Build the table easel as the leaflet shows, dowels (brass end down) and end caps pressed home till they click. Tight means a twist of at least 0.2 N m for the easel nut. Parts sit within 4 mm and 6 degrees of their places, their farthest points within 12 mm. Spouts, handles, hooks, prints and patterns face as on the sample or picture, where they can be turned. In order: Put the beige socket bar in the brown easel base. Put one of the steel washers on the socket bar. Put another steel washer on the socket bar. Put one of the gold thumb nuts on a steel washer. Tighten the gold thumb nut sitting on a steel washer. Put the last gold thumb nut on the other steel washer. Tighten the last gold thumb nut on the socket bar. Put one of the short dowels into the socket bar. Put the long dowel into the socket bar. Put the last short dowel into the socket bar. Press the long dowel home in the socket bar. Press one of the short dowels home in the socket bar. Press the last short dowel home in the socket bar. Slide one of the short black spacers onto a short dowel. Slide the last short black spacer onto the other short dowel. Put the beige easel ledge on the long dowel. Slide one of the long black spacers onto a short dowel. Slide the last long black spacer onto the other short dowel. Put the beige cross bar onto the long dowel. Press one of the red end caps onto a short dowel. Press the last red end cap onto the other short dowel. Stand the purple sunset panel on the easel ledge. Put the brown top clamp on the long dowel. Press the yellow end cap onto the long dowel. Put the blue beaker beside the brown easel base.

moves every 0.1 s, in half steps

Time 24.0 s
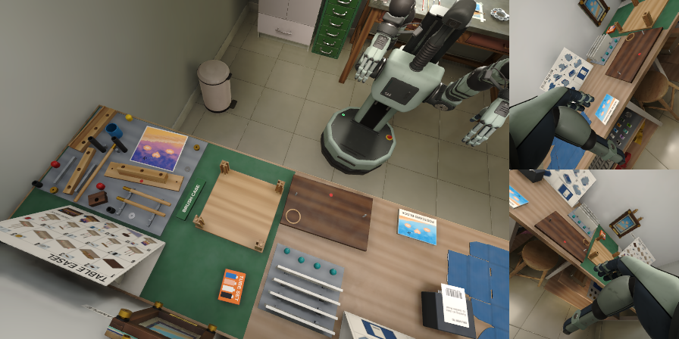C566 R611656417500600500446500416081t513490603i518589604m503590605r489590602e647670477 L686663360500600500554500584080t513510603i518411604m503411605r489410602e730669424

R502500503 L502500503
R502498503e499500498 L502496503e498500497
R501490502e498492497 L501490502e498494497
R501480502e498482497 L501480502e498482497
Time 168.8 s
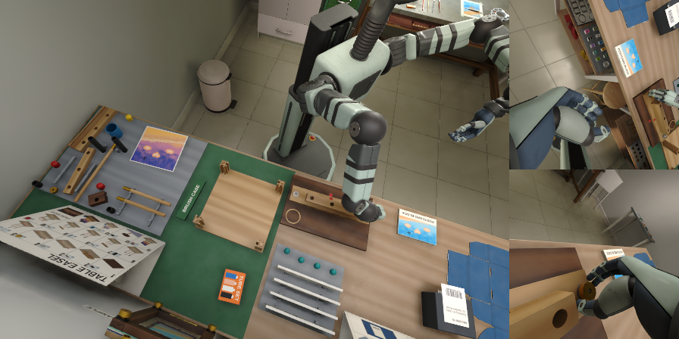C566 R620729306500600500598500522033t513516605i520562605m506562606r492534555e582633340 L691680366407529475465409524019t512477605i518445605m503445605r490444602e717640454

R499500502500424500500
R497500501500414500500
R497498501500412500500
R498498505500412500500
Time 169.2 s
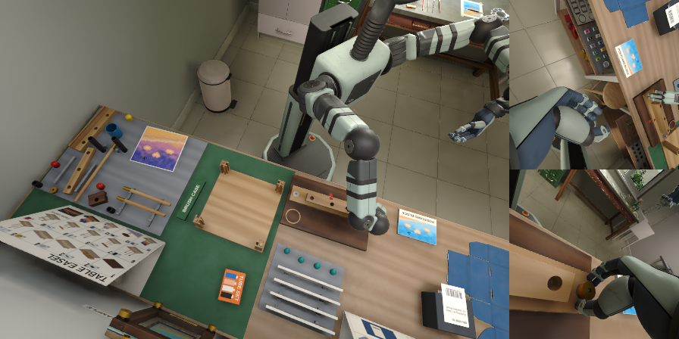C566 R621729306500600500569500572033t513516605i520562605m506562606r492534555e582645333 L691680366407529475465409524019t512477605i518445605m503445605r490444602e717640454

R498500505500412500500t500502500i500498500m500498500e487590470
R497500503500412500500t500506500i500495500m500494500
R494498499500416500500i500495500
R493498501499430502500t500505500i500495500m500494500
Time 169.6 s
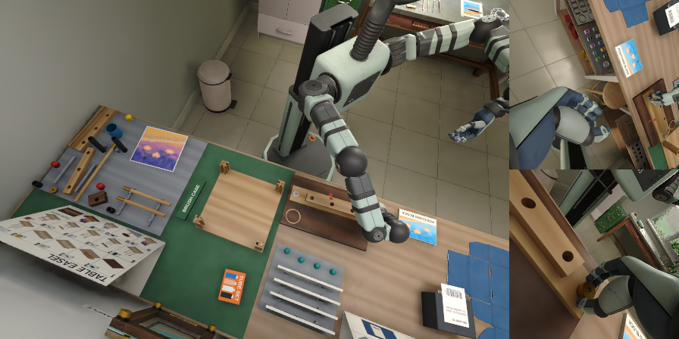C566 R620729306501600500513500599025t513520605i520558605m506557606r492534555e581662329 L691680366408529475465409524019t512477605i518445605m504445605r490444602e717640454

R498498505499450502500t500505500i500495500m500495500
R499498506499492502500t500502499i500499499m500498499
R500498504500534500500t500508498i500498499m500498498r500500499
R498498504500570500500t500513497i499497499m499497498r500500497
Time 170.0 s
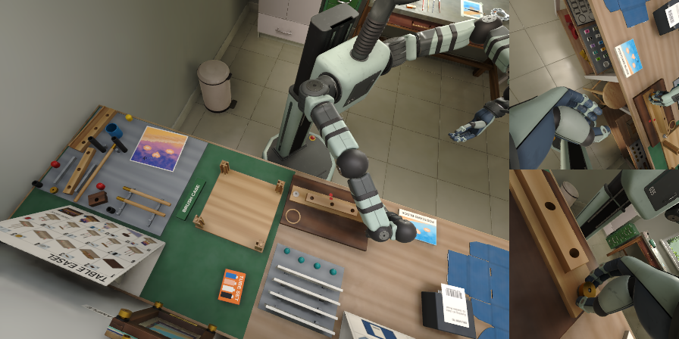C566 R620729306500600499503501600022t513521605i520555605m506555605r492534555e582663329 L691680366407529475465409524019t512477605i518445605m503445605r490444602e717640454

R500498504500592500500t500513496i499496499m499496498e490438507
R502498505501602498500t501513497i499495499m499495499e503408521
R500496504498604499500r500500498
R499496502498582499500m500495499r500500498
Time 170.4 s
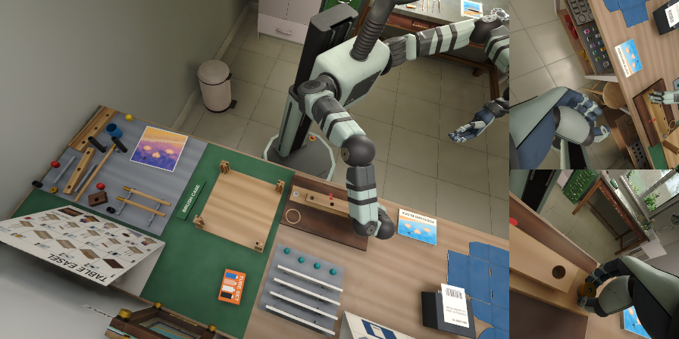C566 R620729306500600500567500575020t512522604i520554605m505554605r492534552e582646333 L691680366408529475465409524019t512477605i518445605m504445605r490444602e717640454

R499498502498556499500r500500498
R500498500500540500500t503513497r500500498
R500498500500536500500
R499498502500534500500r500500498
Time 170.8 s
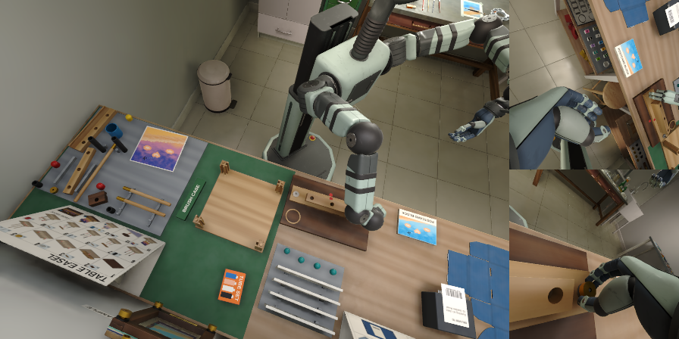C566 R620729306500600500588500547020t513522605i520555605m505555605r492534550e582638337 L691680366407529475465409524019t512477605i518445605m503445605r490444602e717640454

R499498502498536499500t501510497i499496499m500495498
R499498502500542500500t500504499i500498499m500498499r500500499
R499498502500544500500t500499500i500501500m500501500r500500501
R499498502500514500500
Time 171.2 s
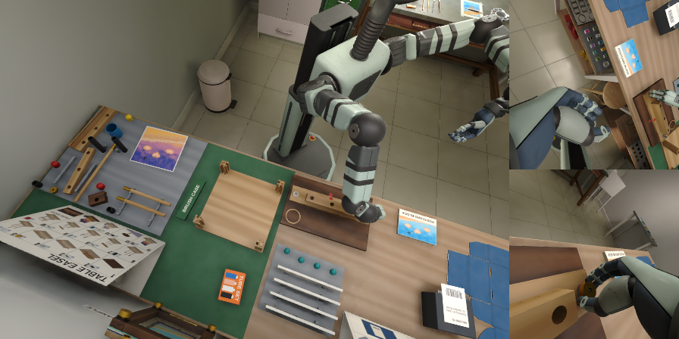C566 R620729306500600500598500519021t512521605i520555605m505555605r492534549e582632340 L691680366407529475465409524019t512477605i518445605m504445605r490444602e717640454

R499498502500470500500t500499500i500501500m500501500
R499500502500430500500i500501500m500501500
R499500502500406500500t500498500i500503500m500503500
R500500504500394500500t500495500i500506500m500506500r500500502
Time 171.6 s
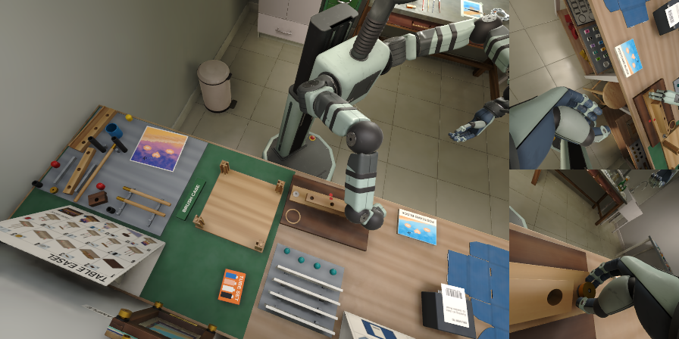C566 R621729306500600500582500557025t513519605i520557605m505557605r492534550e582640335 L691680366407529475465409524019t512477605i518445605m503445605r490444602e717640454

R499500506500392500500t500502500i500500501m500498500r500500506
R497500503500392500500t500502500i500496501m500495500e486600467
R494498499500396500500t500503500i500496500r500500504
R493494501500414500500i500494500m500495500
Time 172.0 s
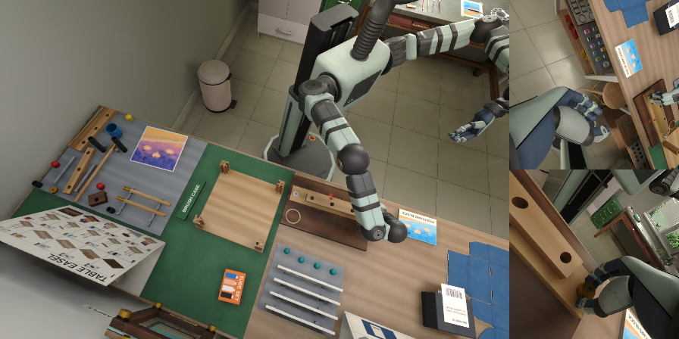C566 R621729306500600500517500598024t513519605i520556606m505555606r492534555e581659329 L691680366408529475465409524019t512477605i518445605m503445605r490444602e717640454

R494498504499440502500t500507499i500497499m500498499
R498498505499484502500t500511498i499495499m500496498r500500498
R497498503500528500500t501512497i499494498
R497498501500568500500t501510498i499496499m500498499r500500497
